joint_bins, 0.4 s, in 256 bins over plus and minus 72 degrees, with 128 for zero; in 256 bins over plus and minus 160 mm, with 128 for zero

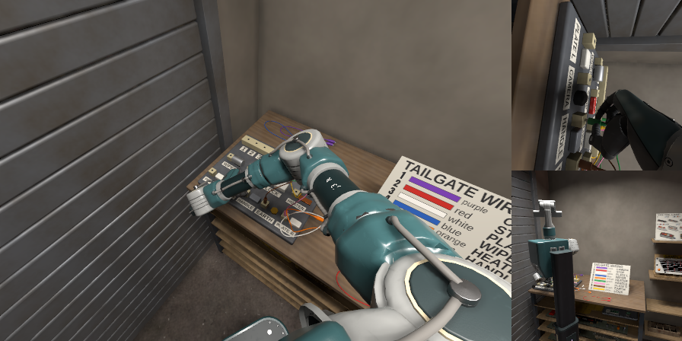R joints 66 20 -113 78 27 -100 78, 540 -195 920, -18 -74 -64, 96 -27 5, 2, tips 17 34 106, 18 57 109, 7 46 62, -10 43 56, -22 42 51. Torso joints 879. Base. Head -25 52. Camera 123 -34 1593, 56 -26 -79, -42 -91 0

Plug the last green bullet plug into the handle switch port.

128 127 127 127 128 129 128 2 129 131 126 129 126 127 128 128 129 128 128 128 128 128 128 128 128 128 128 128 128
